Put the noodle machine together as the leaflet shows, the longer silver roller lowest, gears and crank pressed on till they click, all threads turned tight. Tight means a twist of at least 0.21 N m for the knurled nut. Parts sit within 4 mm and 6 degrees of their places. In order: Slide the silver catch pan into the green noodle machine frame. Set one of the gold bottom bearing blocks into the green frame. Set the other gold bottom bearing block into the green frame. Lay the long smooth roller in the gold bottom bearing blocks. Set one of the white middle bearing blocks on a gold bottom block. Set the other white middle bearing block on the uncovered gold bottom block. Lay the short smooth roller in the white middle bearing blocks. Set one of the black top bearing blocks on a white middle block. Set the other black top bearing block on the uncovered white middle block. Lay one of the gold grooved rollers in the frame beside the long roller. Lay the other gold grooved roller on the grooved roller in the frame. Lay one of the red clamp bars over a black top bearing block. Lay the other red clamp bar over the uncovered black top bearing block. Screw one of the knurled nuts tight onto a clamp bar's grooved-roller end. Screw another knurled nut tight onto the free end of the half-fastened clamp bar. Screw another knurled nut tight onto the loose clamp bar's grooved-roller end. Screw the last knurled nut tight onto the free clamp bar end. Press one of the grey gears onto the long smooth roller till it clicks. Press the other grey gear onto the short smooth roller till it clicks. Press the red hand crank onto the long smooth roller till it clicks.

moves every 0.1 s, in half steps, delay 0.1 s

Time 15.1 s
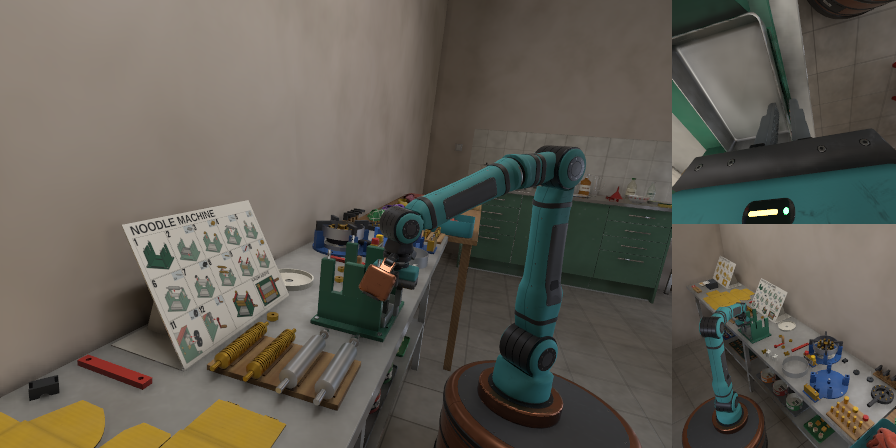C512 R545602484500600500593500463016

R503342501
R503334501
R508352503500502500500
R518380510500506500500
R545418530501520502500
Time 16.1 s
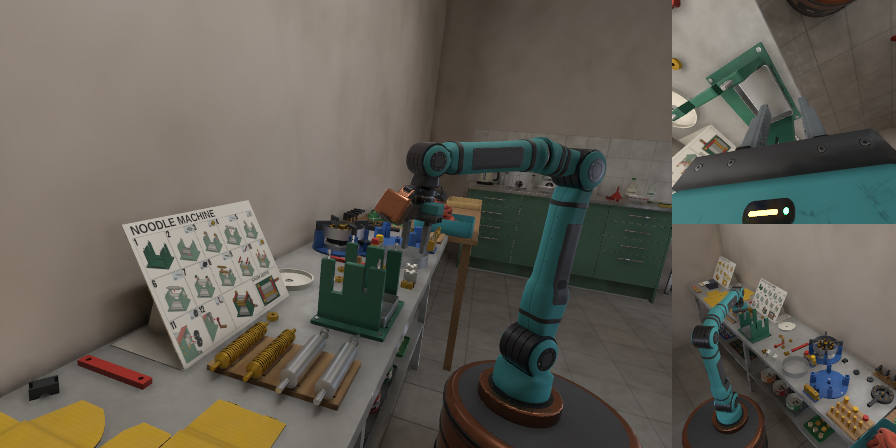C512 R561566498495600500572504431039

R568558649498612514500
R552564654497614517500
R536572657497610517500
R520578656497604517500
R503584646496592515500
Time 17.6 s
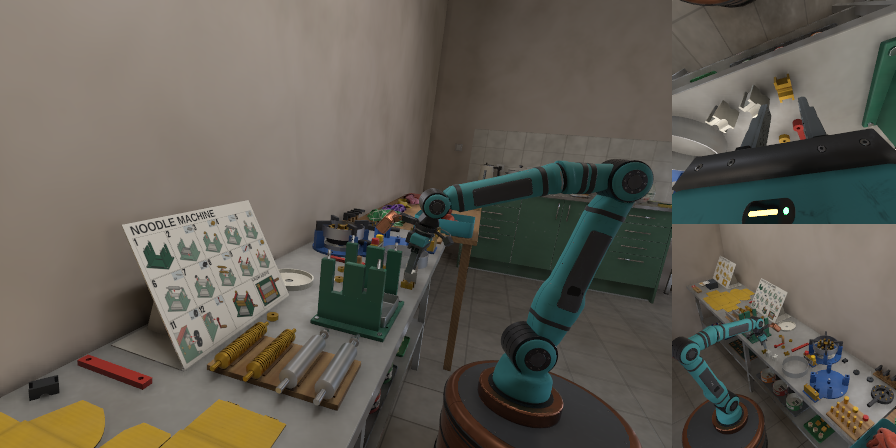C512 R570598552482598509455500411039

hold
R501514497
R500532496501498502500
R500550496
R500556496
R501550497
R502540499
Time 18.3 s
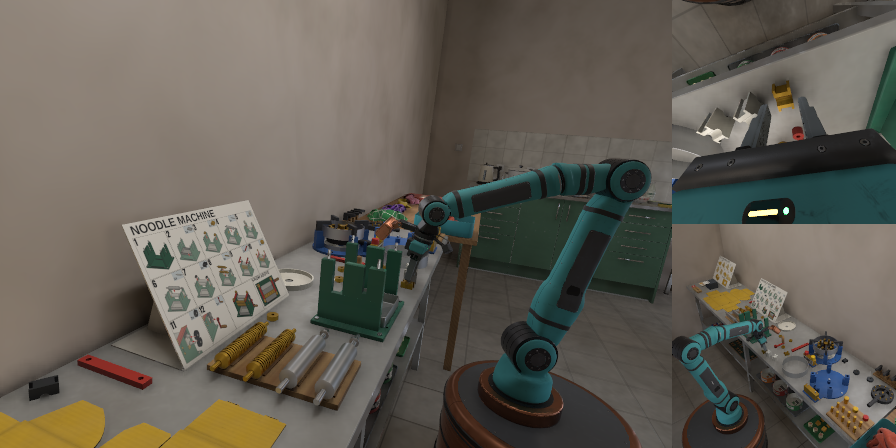C512 R570606552481598510455500410039

R503524501
hold
R502502499
R502498499500500500461
R502498499
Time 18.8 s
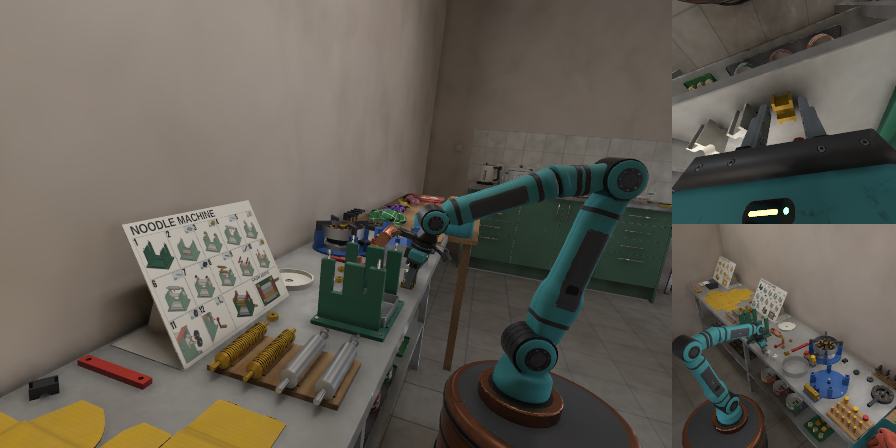C512 R570610552481598510455500410038

hold
hold
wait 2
R499476498
R492452493
R475414478500498500500
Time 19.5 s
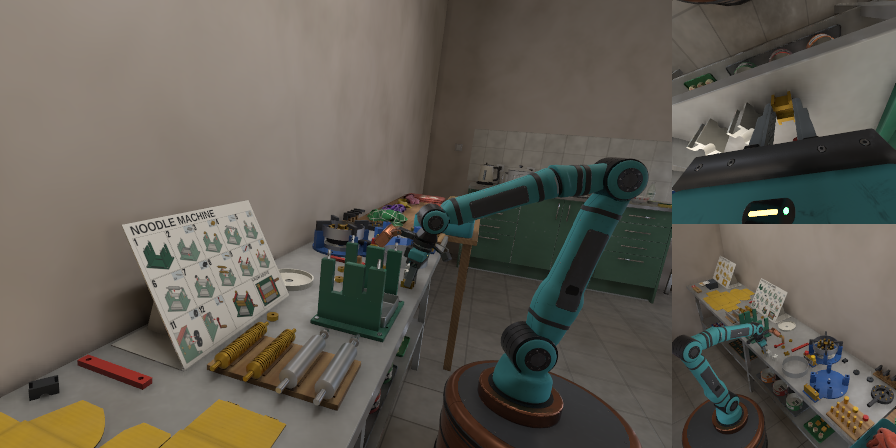C512 R569608552481598510455500410025

R453386464500496500500
R431370450500494500500
R415368438500494500500
R404374429500494500500
R397380424498494501500
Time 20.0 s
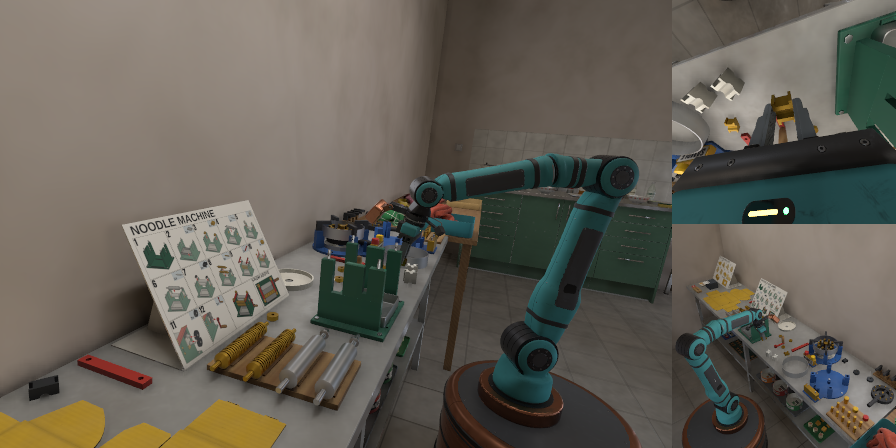C512 R556583541481598509458501409025

R392386422498494501500
R388394419498494501500
R392414422500494500500
R402438428
R427474445
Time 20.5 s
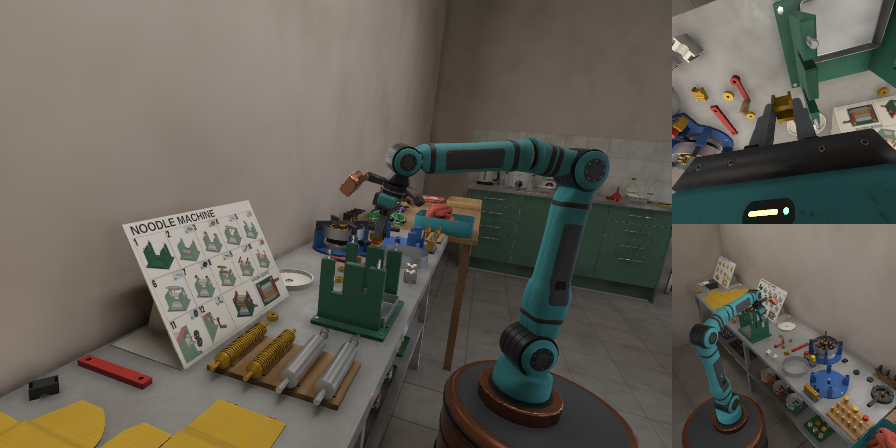C512 R533563525481598508462501407025

R452504462499498503500
R476518480
R490518492
R499510498
hold
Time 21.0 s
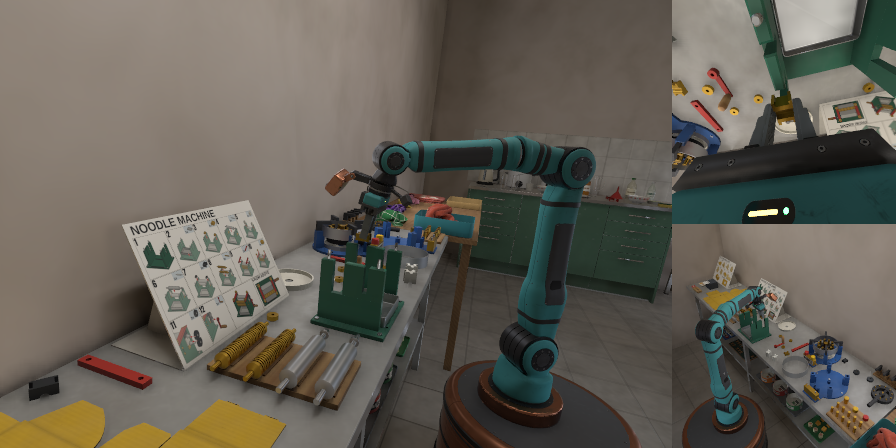C512 R527566520480598508463500407025

R503500501
hold
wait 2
R503506503
R502516504
R502528504
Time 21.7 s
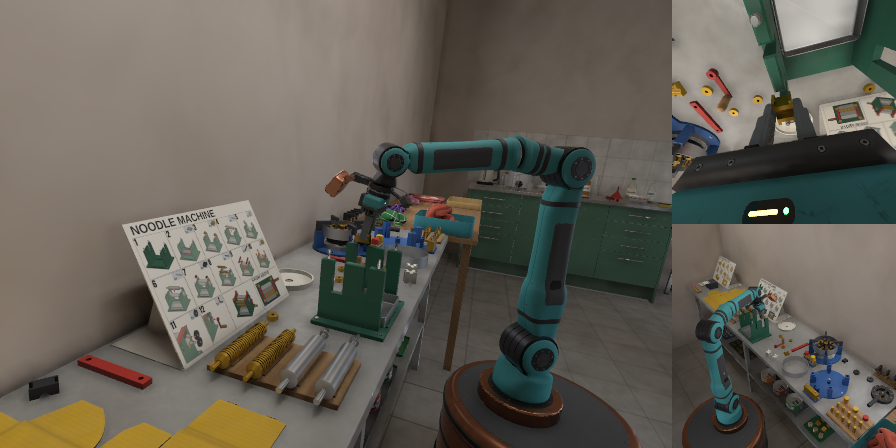C512 R527567520480598508463500407025

R501536502
R503556501
R501580502
R503584501
R503580501
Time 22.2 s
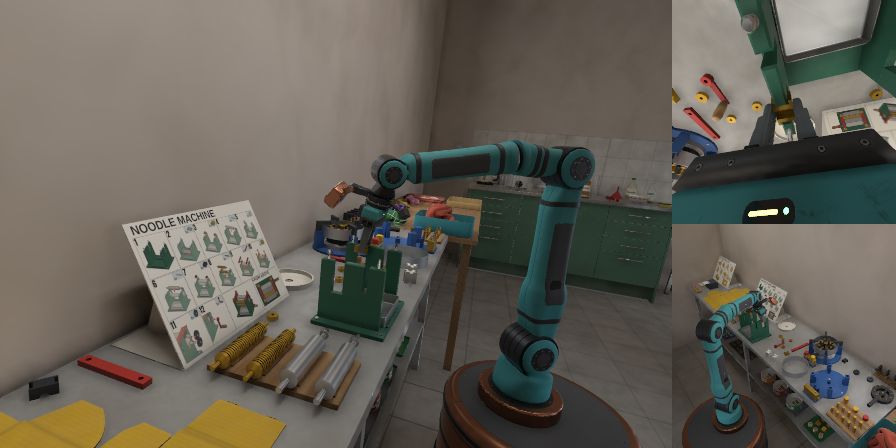C512 R526578521480598508463500407025

R503562501
R503542501
R503522501
hold
hold
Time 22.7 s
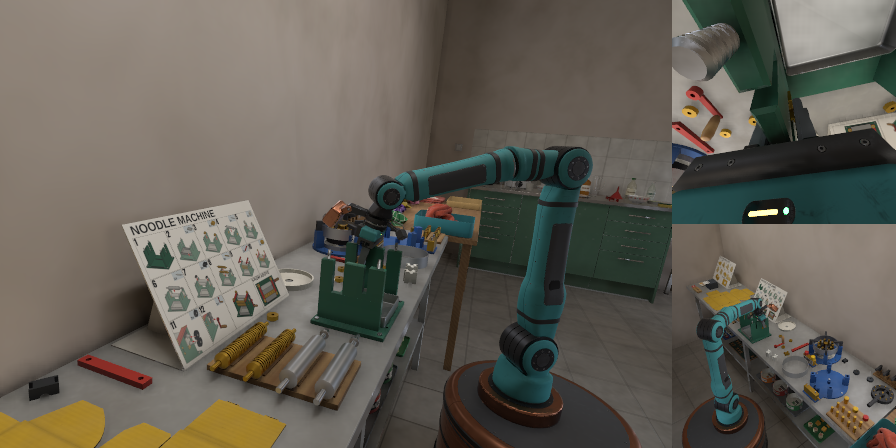C512 R526589521480598508463500407025

hold
R503498501500500500510
R503498501500500500508
hold
hold
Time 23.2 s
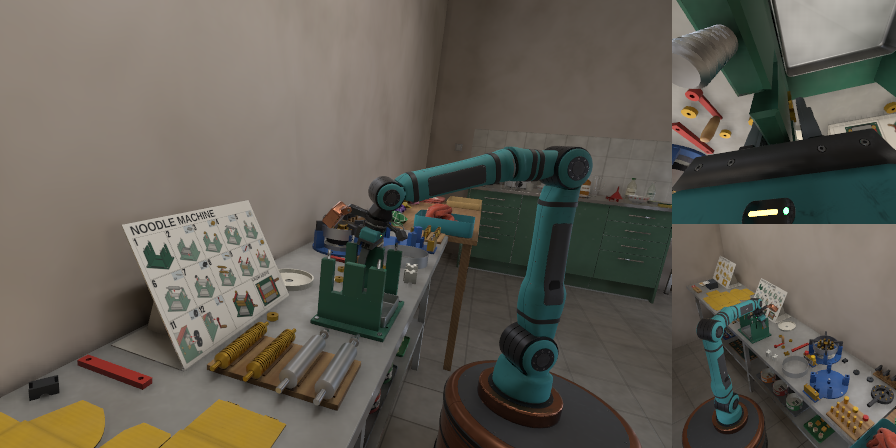C512 R527589521480598508463500407033

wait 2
R503476501
R503452501
R503412501
R503384501
R504380509
R510396522500502500500
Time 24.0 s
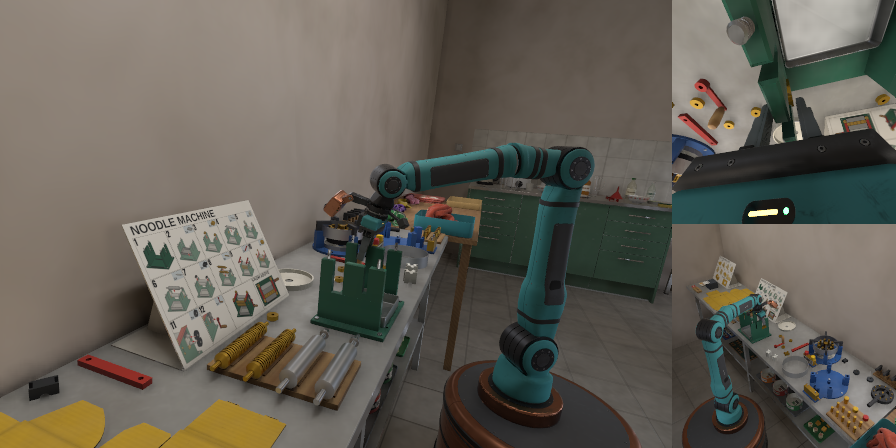C512 R527575521480598508463500407033

R522430554500504500500
R538462588500508500513
R551492622500510500500
R557516641500514500500
R562536650500516500500
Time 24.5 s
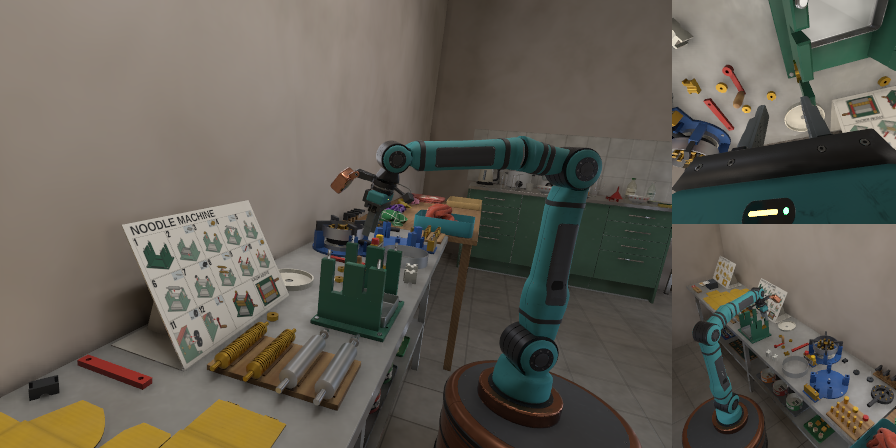C512 R532565536481598508459500409046

R562548652500518500500
R562558652502520499500
R563562649502520499500
R560570646502520499500
R559576640502518499500
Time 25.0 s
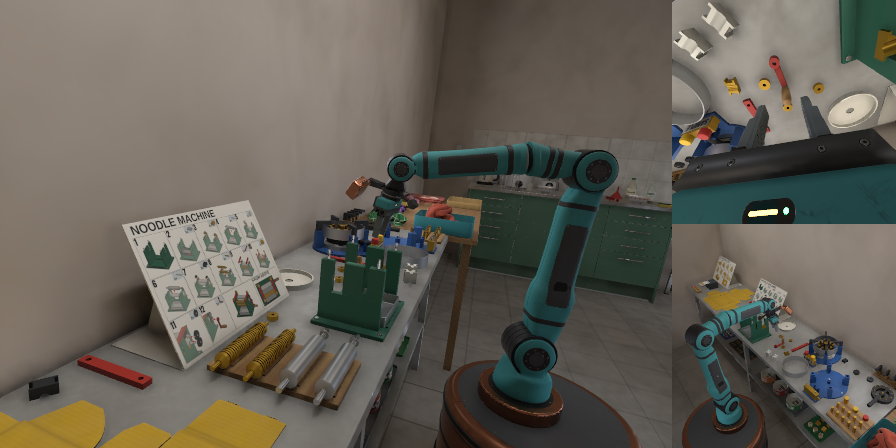C512 R544575567482598510448499415046

R554586629502516499500
R547590613502514499500
R535582581
R523568551502506499500
R513548525
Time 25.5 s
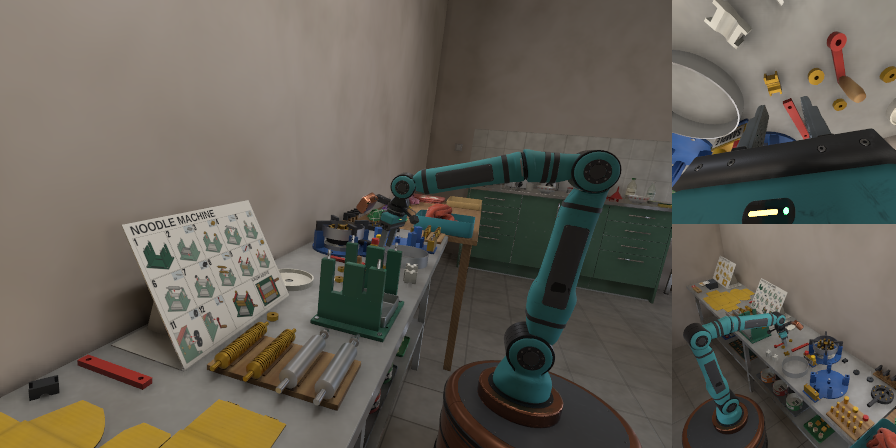C512 R553592590483598512439499420046

R507530510
hold
hold
hold
hold
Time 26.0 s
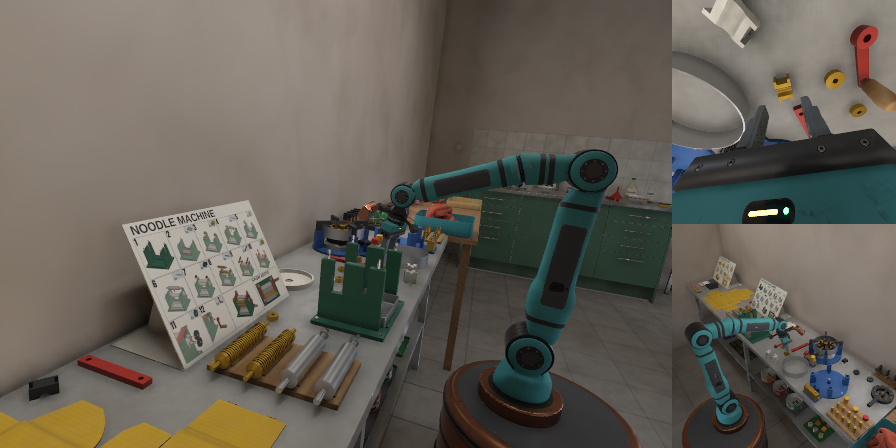C512 R554598592484598513439500421046

hold
hold
hold
R501500497
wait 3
R501512497
R500530496501498502500
R500548496
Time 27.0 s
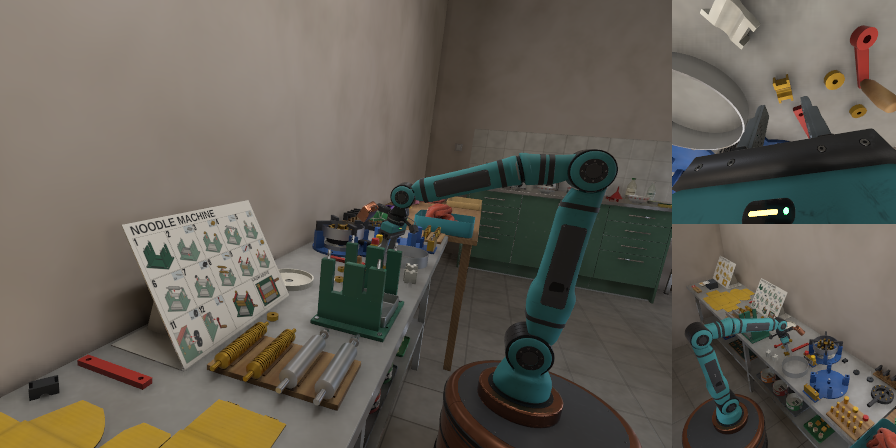C512 R554599592484598513439500421046

R503556497
R502550499
R502540499
R502524499
hold
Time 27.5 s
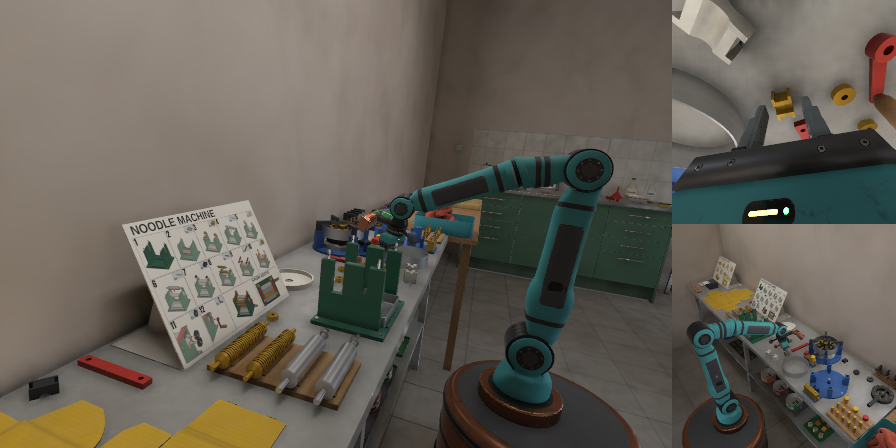C512 R554609591483598513439500420046

hold
R502498499500500500460
R502498499500500500460
R502498499500500500460
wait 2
R502498499500500500462
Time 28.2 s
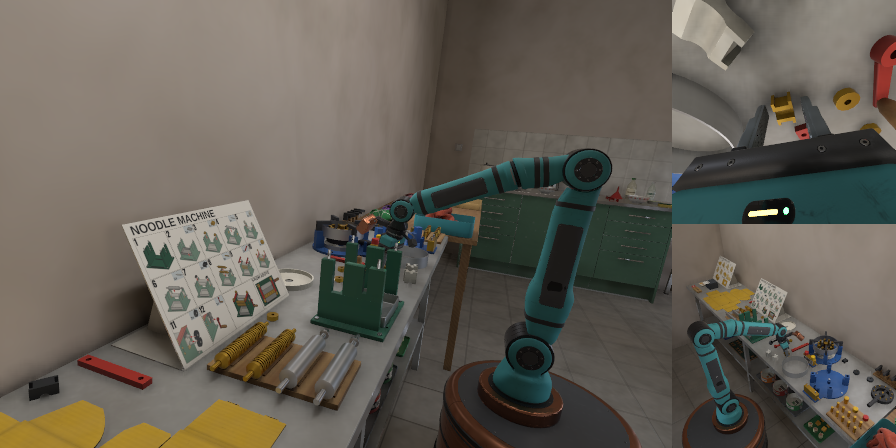C512 R554610591483598513439500420027

hold
hold
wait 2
R499476498
R499450492
R490410474500498500500
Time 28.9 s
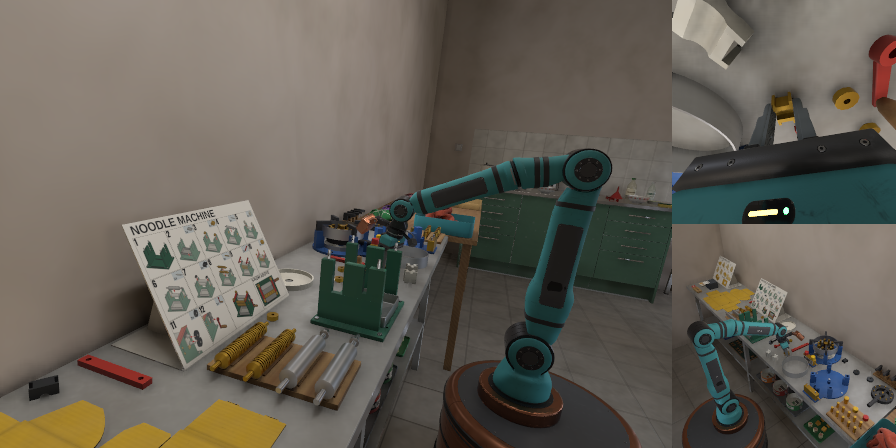C512 R554608591483598513439500420025

R482380451500496500500
R472370423500492500500
R461372399500492500500
R454384380498490501500
R449394369497490499500
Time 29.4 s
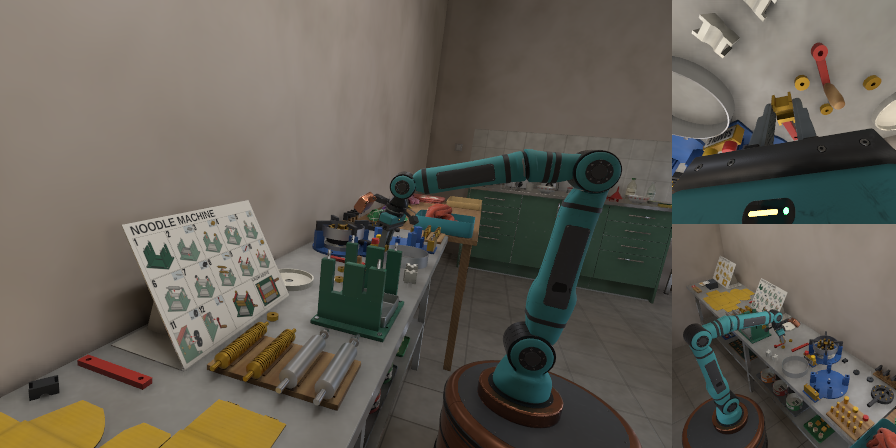C512 R548583575483598512443500418025

R445406360497488499500
R443414355497488499500
R443422350498488501500
R442428348498488501500
R440434345498488501500
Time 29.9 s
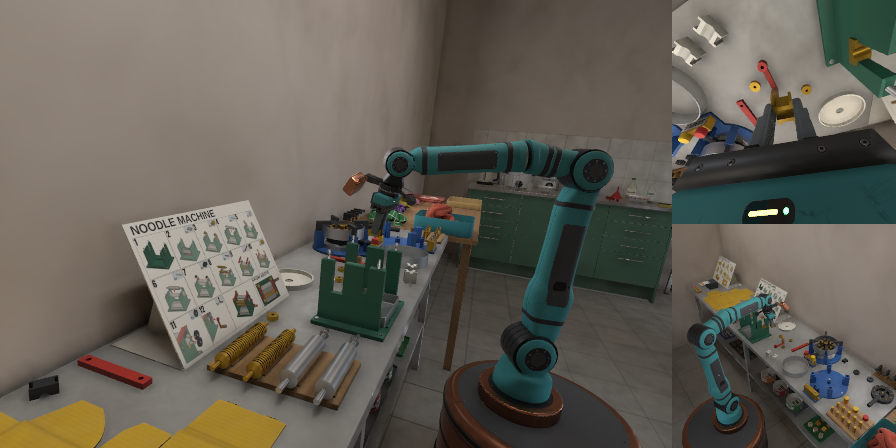C512 R537566546482598511450500413025

R440438343500488500500
R437442342500488500500
R439448341498490501500
R438456339498490501500
R438464339498490501500
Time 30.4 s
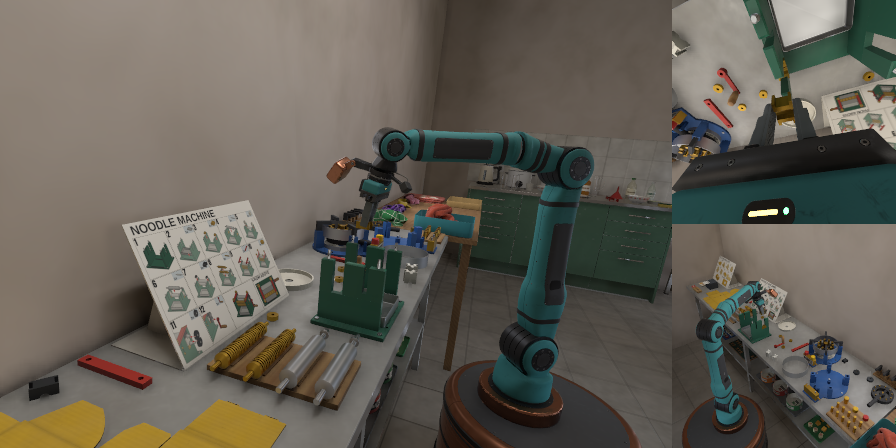C512 R524554514482598509457501410025

R435480338498490501500
R437498342498492501500
R445528360498494501500
R457552386498494501500
R470564424
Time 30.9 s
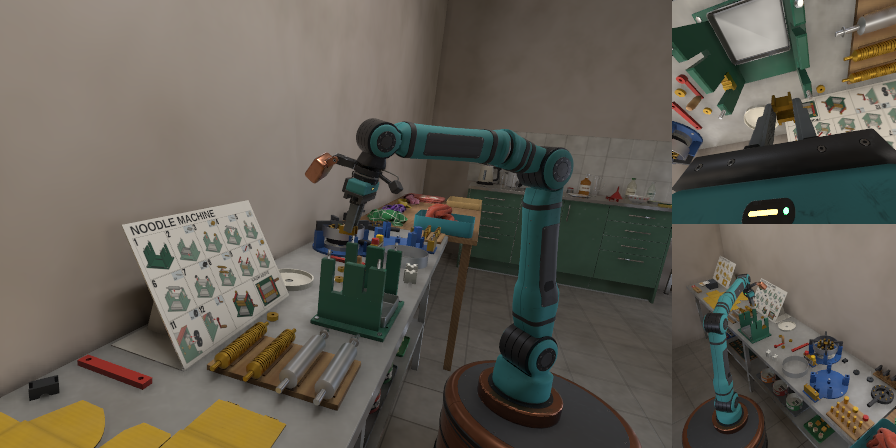C512 R512556483481598508462501407025

R483564457
R494548481
R499532494
hold
R503506501
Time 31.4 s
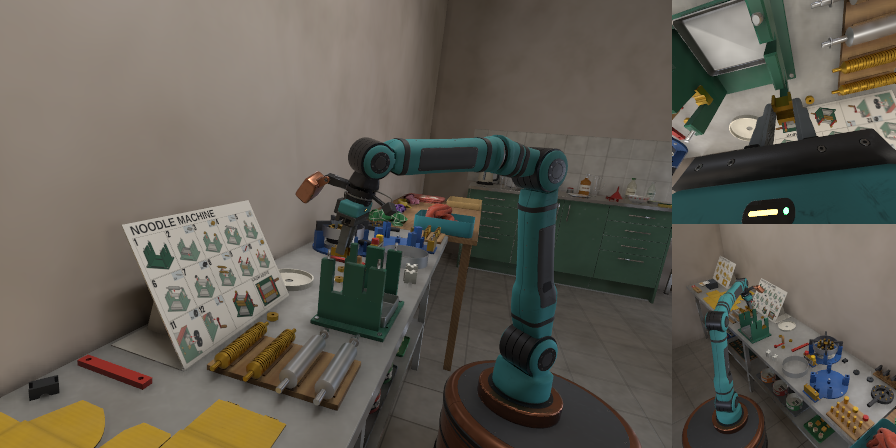C512 R510565478481598507463500407025

hold
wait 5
R502496504
hold
hold
hold
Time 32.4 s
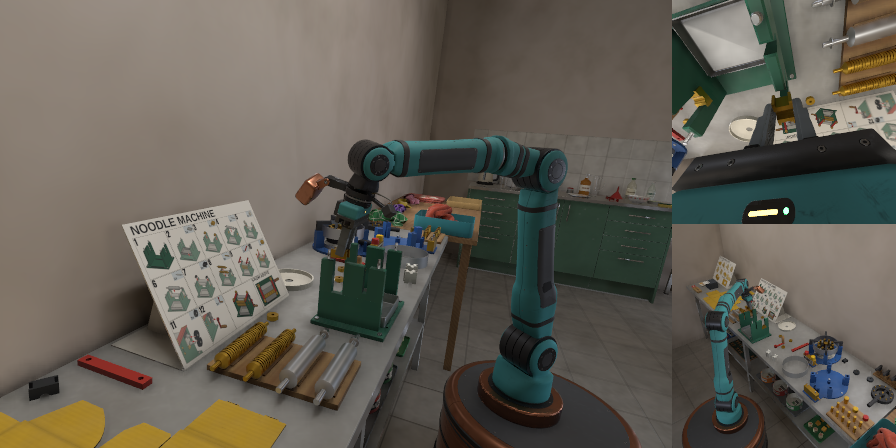C512 R510566478481598507463500407025

R505504502
R505514502
R505526502
R503536501
R503556501
R501578502
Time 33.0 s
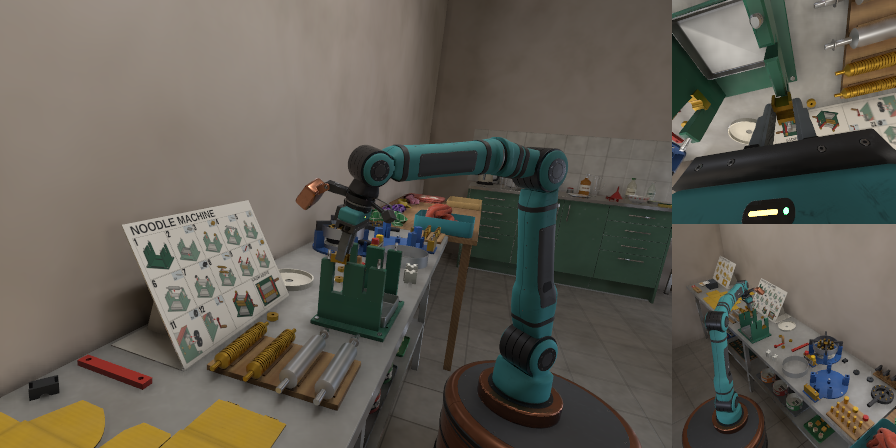C512 R510571478481598507463500407025

R503584501
R503580501
R503562503
R503542503
R503520503
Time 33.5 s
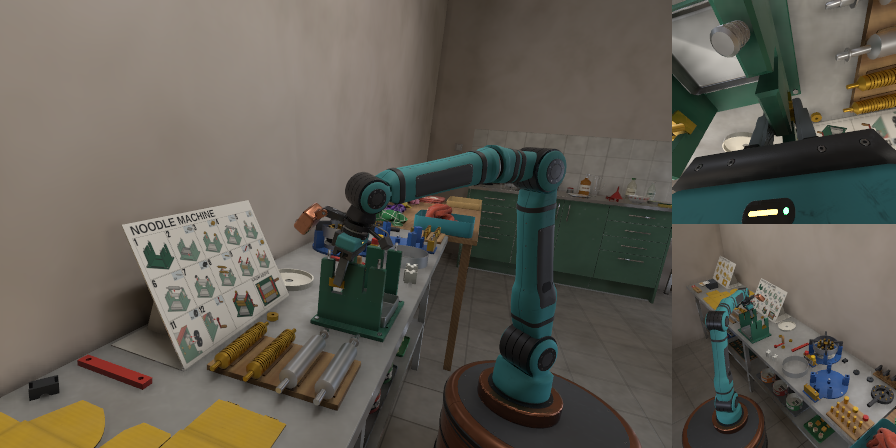C512 R510587478481598508463500407025

hold
R503500501
hold
hold
R503496501500500500510
R503496501500500500508
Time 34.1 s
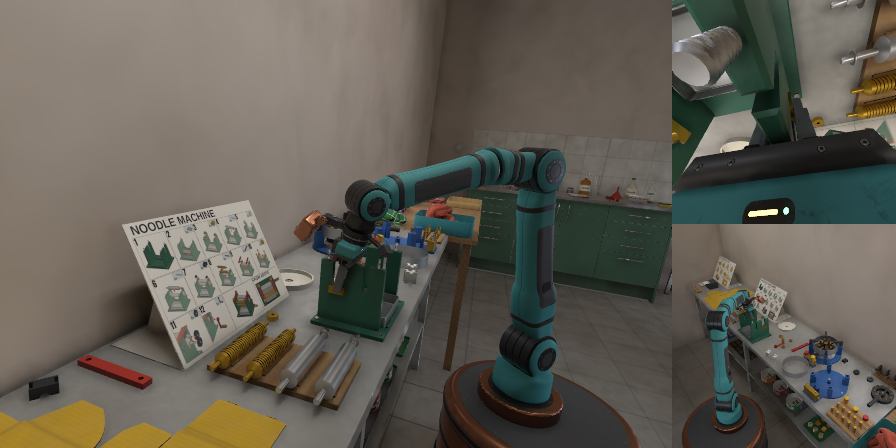C512 R510589478481598507463500407025

hold
hold
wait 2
R503478501
R501452502
R503412501
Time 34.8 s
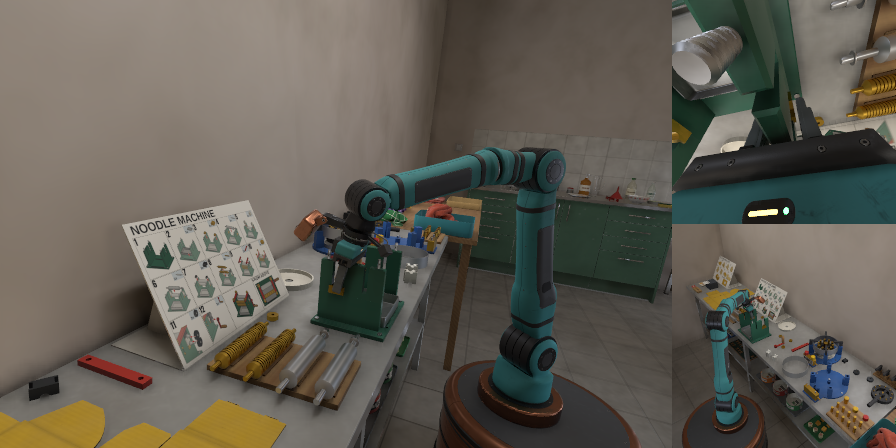C512 R510588478481598508463500407033

R503382501
R503378492502494499500
R502392479502486499500
R500426447504468494500
R500458412505450491523
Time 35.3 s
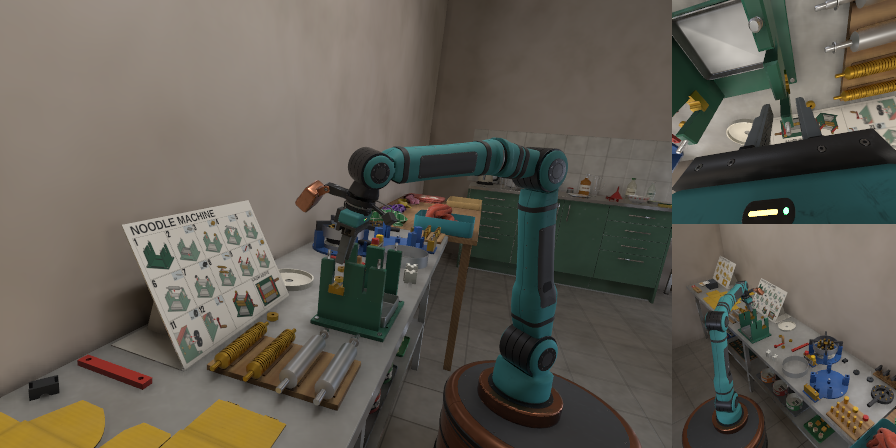C512 R510566476481598507467501405033

R501492377507422486500
R502518354510400482500
R502538345509384481500
R501552343507376481500
R503562347505374482500
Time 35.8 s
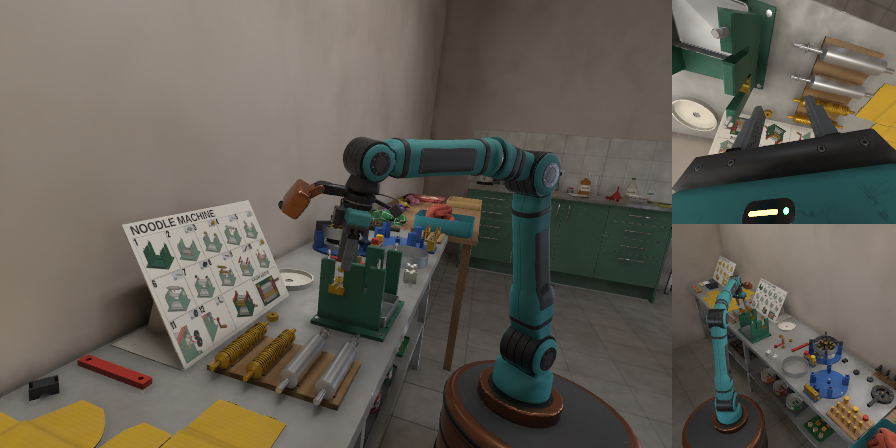C512 R510567450488599504529507405056

R503572352502376481500
R503582367500390485500
R501588387499408487500
R502580422498436490500
R503564453498460495500
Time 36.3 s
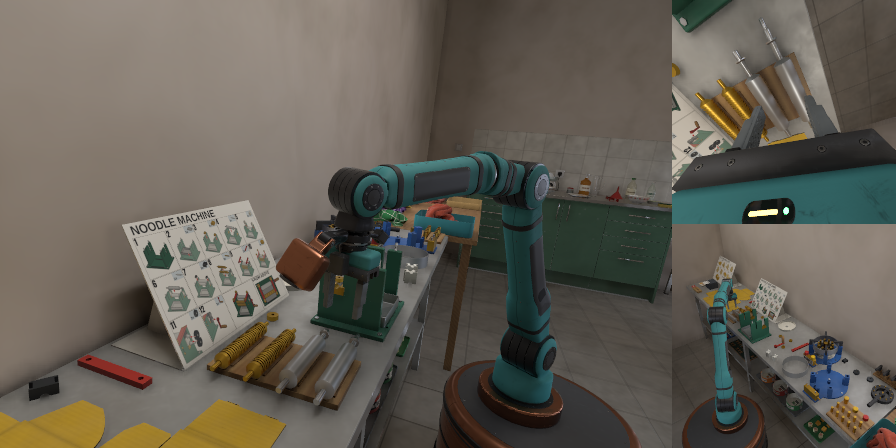C512 R510583422498600501589503454056

R502542479498480496500
R503524492
R504512498
hold
hold
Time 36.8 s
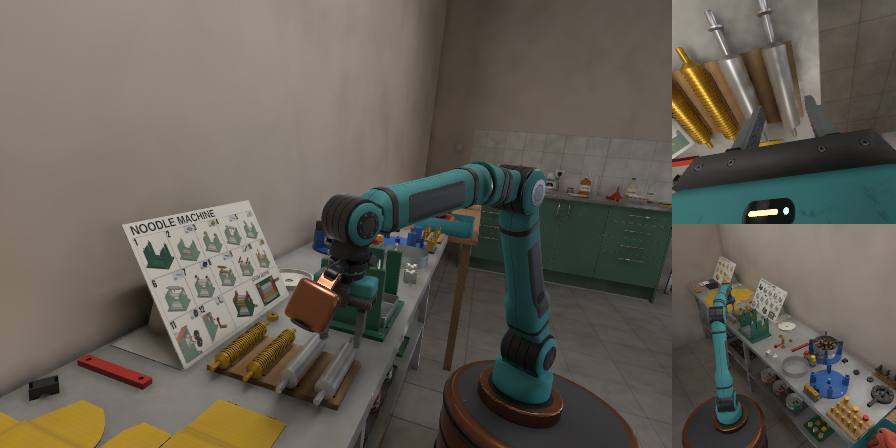C512 R510591417500600501594500466056

hold
hold
R501518502
R501540502
R501562502
R503568501
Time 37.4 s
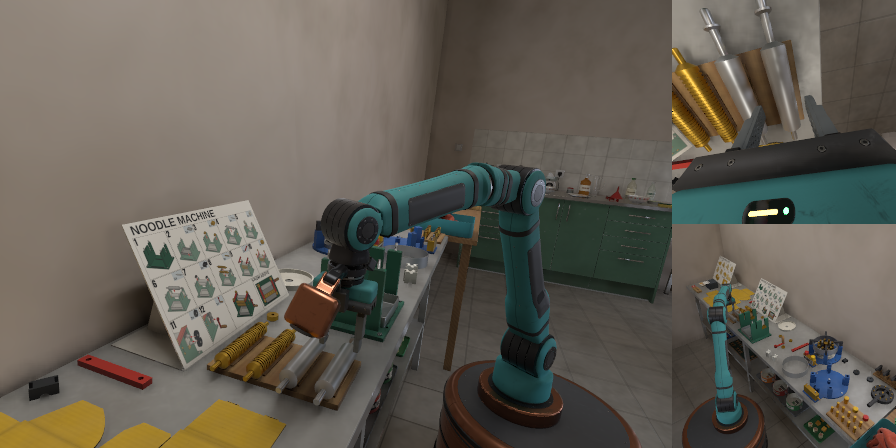C512 R510596417500600500594500466056

R503564501
R503550501
R503530501
R503512501498500501500
hold
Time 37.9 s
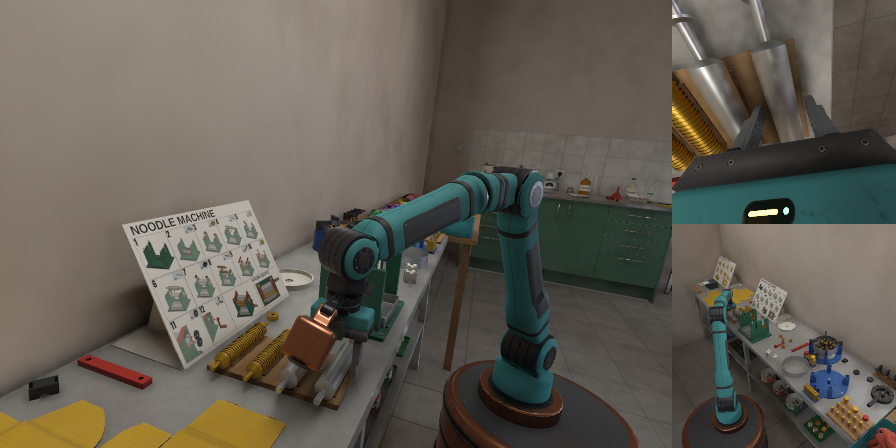C512 R510607417500600500594500466056

R503498501498500501460
R503496501500500500460
R503496501500500500460
R503496501500500500490
R503496501500500500490
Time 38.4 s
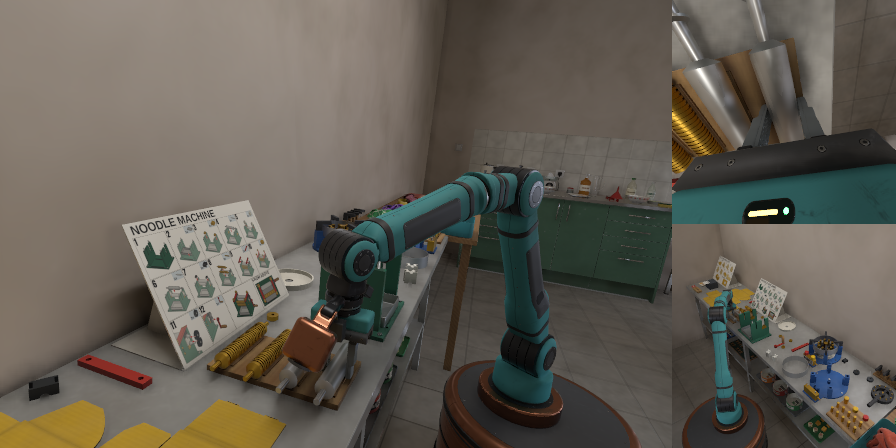C512 R510607417500600500594500466036

R503496501500500500490
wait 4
R503472501
R502444504
R502396510
R504352518
R506330537
R509326558
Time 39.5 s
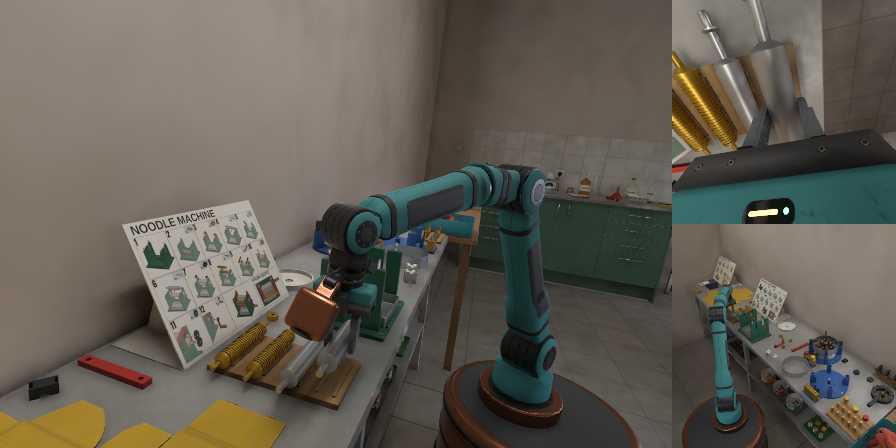C512 R510588420500600500594500466036

R512342589500502500500
R514364617
R517394644501504502500
R519424663
R520454673
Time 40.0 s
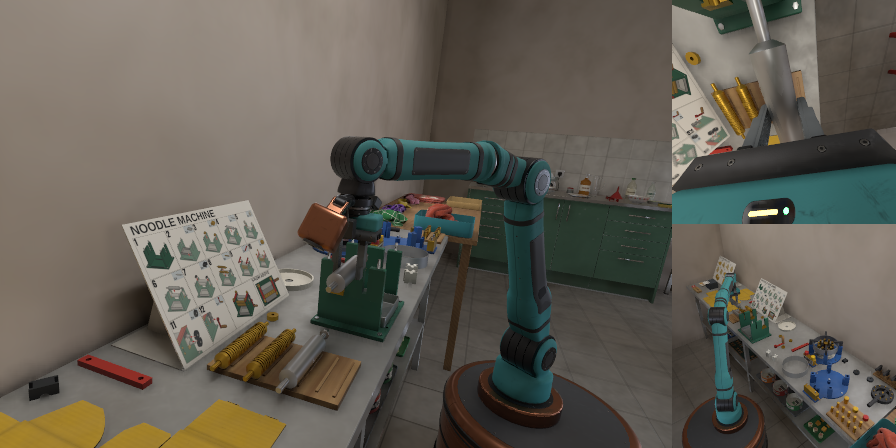C512 R512563443500600500594500465036

R520476680500502500500
R521492682
R521502682500502500500
R521512677
R519520667
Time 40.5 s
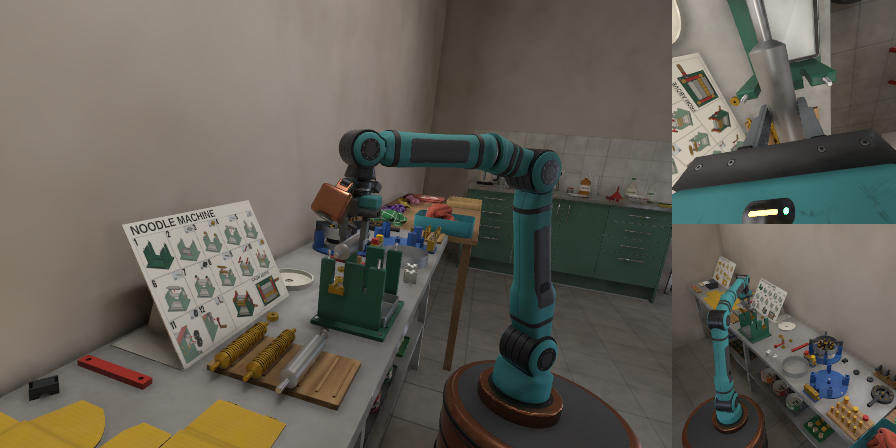C512 R516562480500600499593500464036

R517526635502502499500
R513528597
R509524558
R504520529
hold
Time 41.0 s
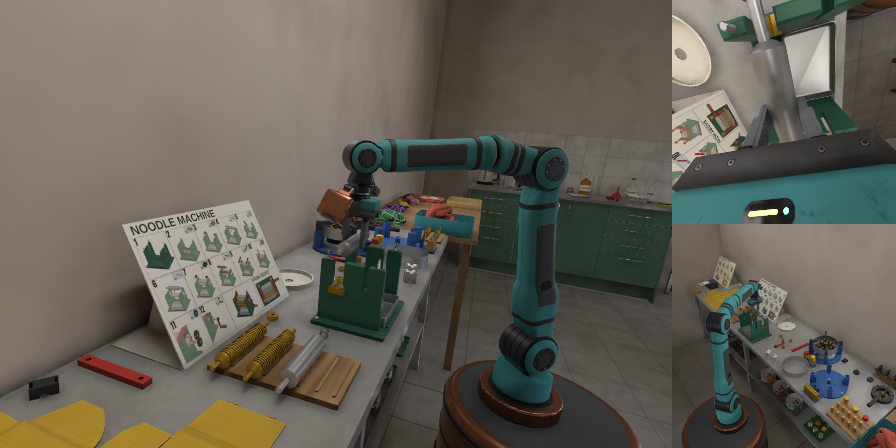C512 R518568499500600500593500463036

hold
hold
hold
R503510503
R502528504
R502544504
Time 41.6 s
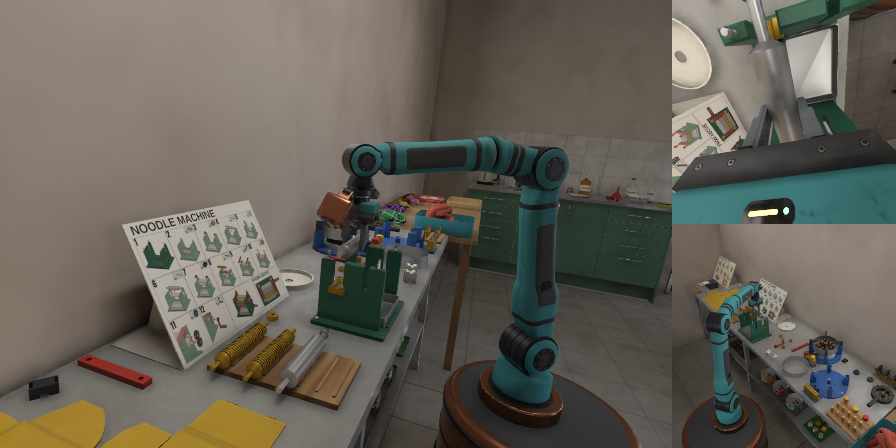C512 R518570499500600500593500463036

R501552502
R503554501
R503550501
R503542501
R503532501
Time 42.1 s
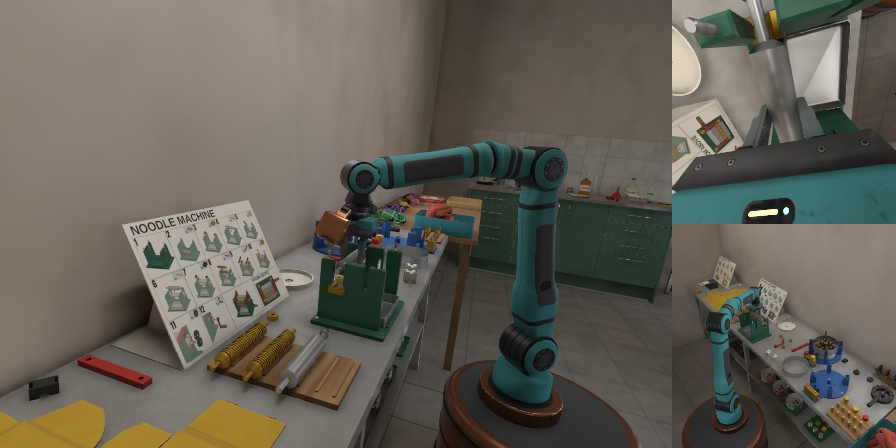C512 R518582500500600500593500463036

R503524501
R503518501
R503514501
R503510501
R503504501
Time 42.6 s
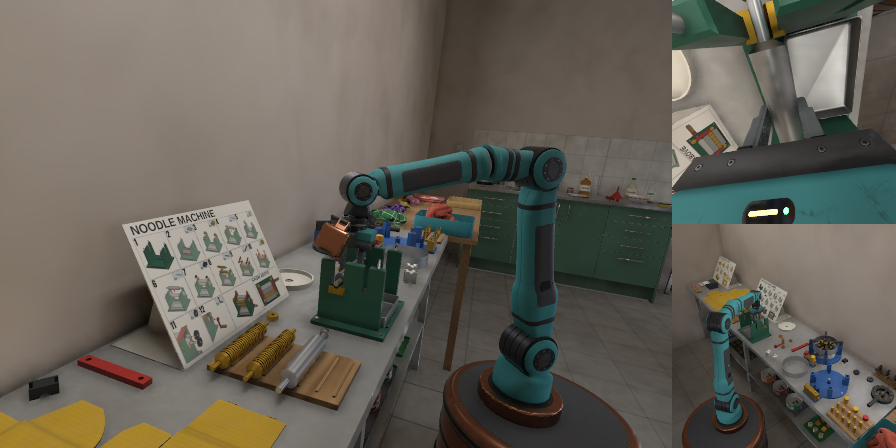C512 R517588500500600500593500463036

hold
hold
R503500501500500500510
hold
hold
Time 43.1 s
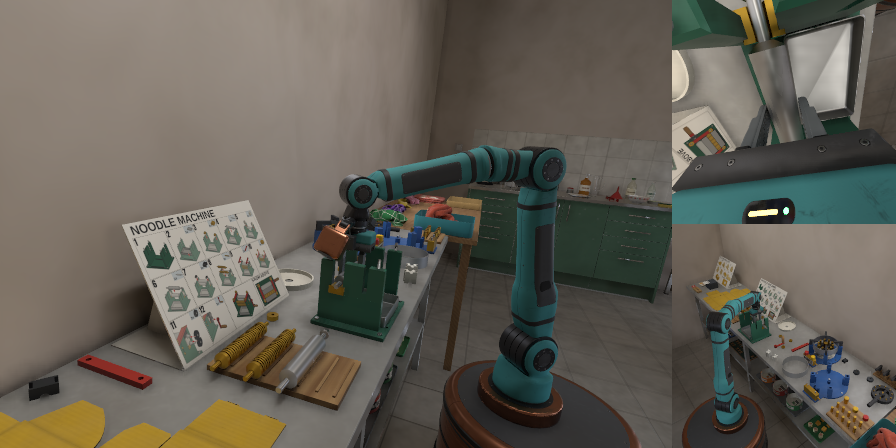C512 R518589500500600500593500463046

hold
hold
hold
hold
hold
R503474501
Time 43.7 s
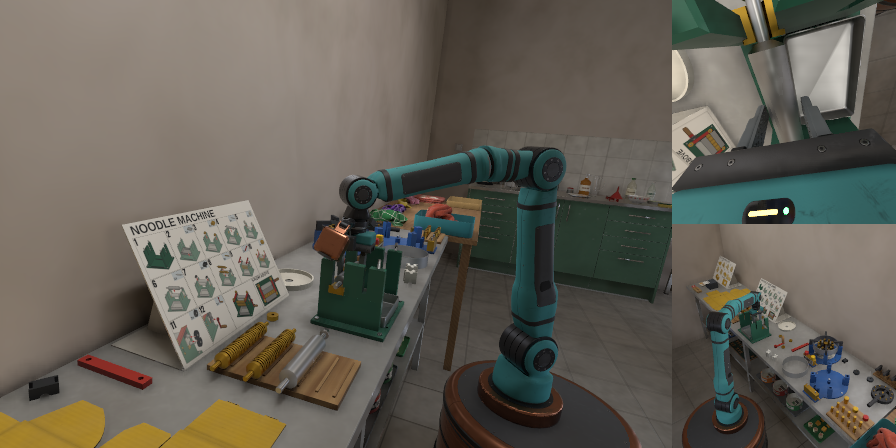C512 R518589500500600500593500463046

R503448501
R503410501
R504386505
R514386516498506501500
R531404534500512500500
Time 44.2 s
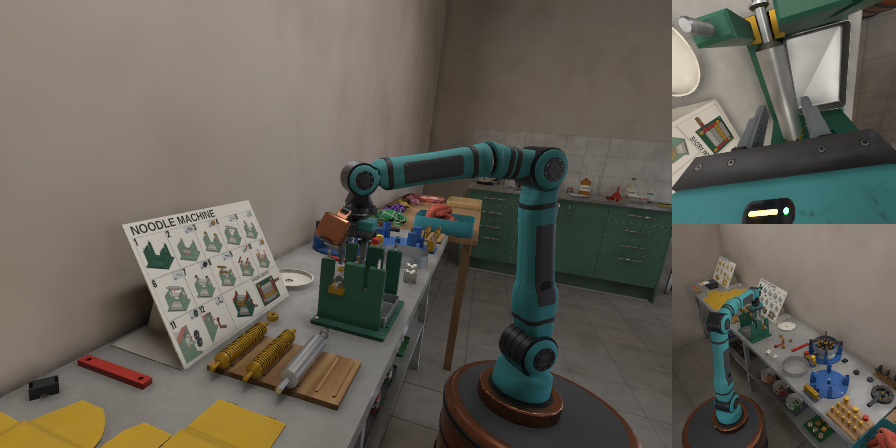C512 R518575500500600500593500463046

R559432568500526500500
R586456597500540500500
R605480619500554500500
R616498630500564500500
R618512633500572500500
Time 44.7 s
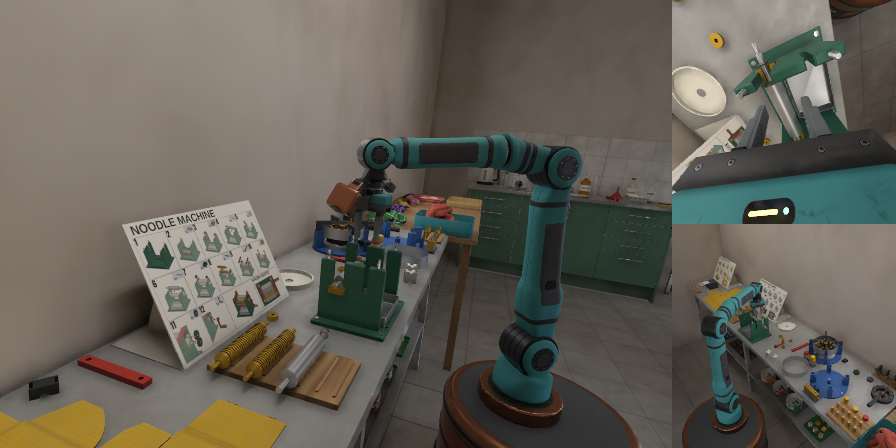C512 R532564516500600499581500441046

R618522633502576499500
R618530633502578499500
R615538632502578499500
R613550629502576499500
R609562624502572499500
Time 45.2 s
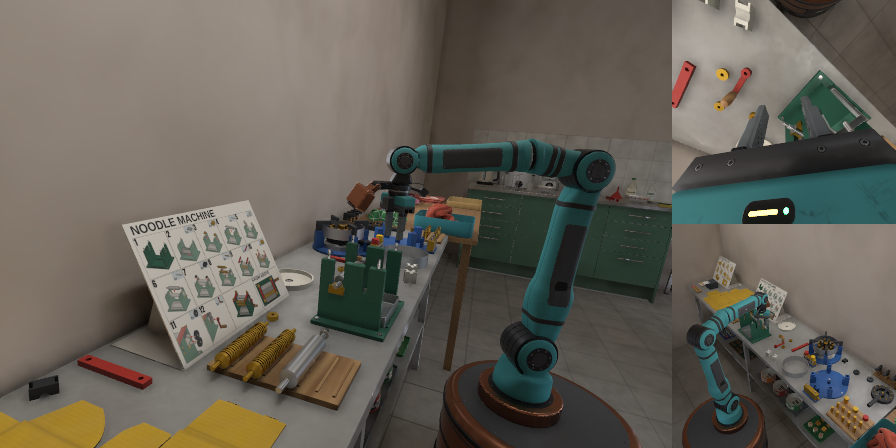C512 R555570544500600499539499408046

R600580613502562499500
R585594595503552501500
R559590568502538499500
R536576541504524498500
R517554519504512498500
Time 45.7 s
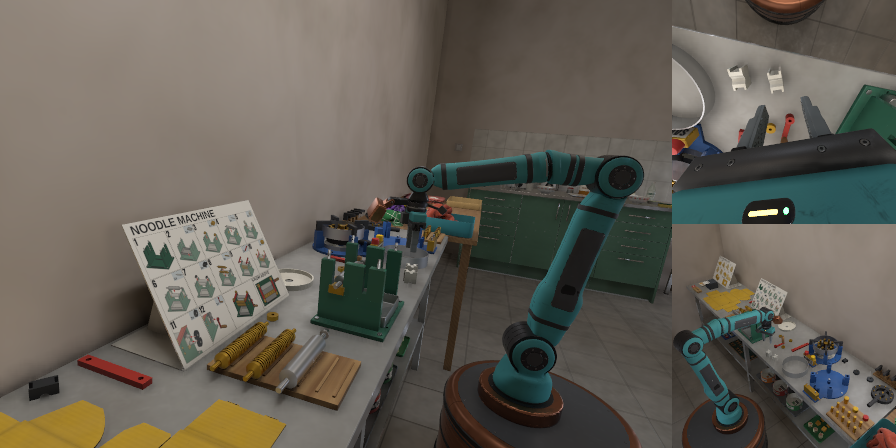C512 R572586564499600499500499400046

R508534507
R503516503
hold
R502502499
hold
